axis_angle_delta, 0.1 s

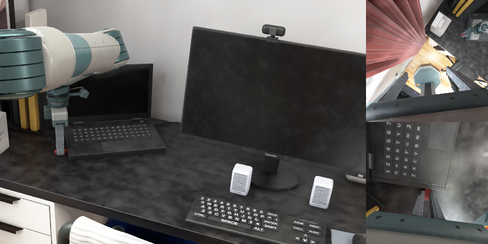R 676 -449 18, 1 0 -100, -99 16 -1, 17. L 517 -72 460, 0 0 -100, 0 -100 0, 128. Camera -749 -136 851, 79 -43 -44, -44 -89 7

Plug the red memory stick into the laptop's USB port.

right position: 0.0 -0.3 -0.1; rotation: 0.45 0.89 0.01 0.1; gripper: 3.6
left position: 0.0 -0.1 0.0; rotation: -0.54 -0.82 -0.17 0.1
